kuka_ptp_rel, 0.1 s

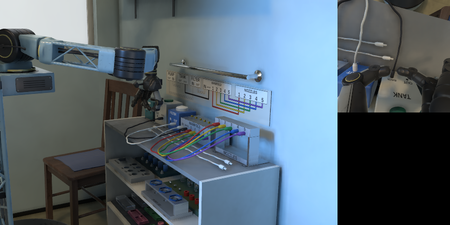R joints 55 96 89 111 83 -91 141, 674 -24 91, 1 0 -100, -9 100 0, 14, tips 0 -20 158, 30 124 157, 0 18 160, -30 123 159. Torso joints 541. Camera -269 -1702 491, 52 83 -21, 85 -53 0

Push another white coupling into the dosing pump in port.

PTP_REL {A1 1.32, A2 -0.40, A3 0.02, A4 1.15, A5 0.39, A6 -0.07, A7 -5.97}
GRIP(14.2)
SET_torso({t1 -1.0})
